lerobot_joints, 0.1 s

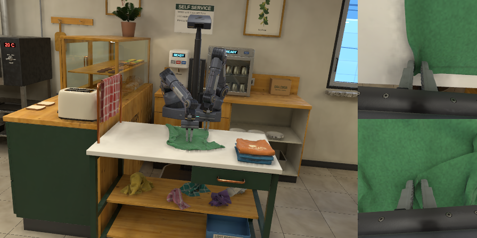R joints -13 74 18 56 -49 55 39, 634 32 803, 21 3 -98, 12 -99 0, 13. L joints -32 43 -23 128 -13 17 26, 336 128 794, 0 0 -100, -2 -100 0, 12. Torso joints 492. Base. Camera 2509 166 1452, -96 -11 -27, -13 99 6
{"right_j1.pos": -13.0, "right_j2.pos": 74.0, "right_j3.pos": 18.2, "right_j4.pos": 56.5, "right_j5.pos": -49.3, "right_j6.pos": 54.9, "right_j7.pos": 39.4, "right_grip.pos": 12, "left_j1.pos": -32.4, "left_j2.pos": 43.2, "left_j3.pos": -23.1, "left_j4.pos": 128.1, "left_j5.pos": -12.9, "left_j6.pos": 16.8, "left_j7.pos": 25.9, "left_grip.pos": 11, "t1.pos": 491.9, "forward.pos": 0.0, "left.pos": 0.0, "turn_left.pos": 0.0}

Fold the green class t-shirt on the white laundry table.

{"right_j1.pos": -13.0, "right_j2.pos": 73.9, "right_j3.pos": 18.2, "right_j4.pos": 56.6, "right_j5.pos": -49.3, "right_j6.pos": 54.8, "right_j7.pos": 39.4, "right_grip.pos": 8, "left_j1.pos": -32.4, "left_j2.pos": 43.7, "left_j3.pos": -22.8, "left_j4.pos": 128.0, "left_j5.pos": -12.7, "left_j6.pos": 16.3, "left_j7.pos": 26.0, "left_grip.pos": 8, "t1.pos": 491.6, "forward.pos": 0.0, "left.pos": 0.2, "turn_left.pos": 0.0}
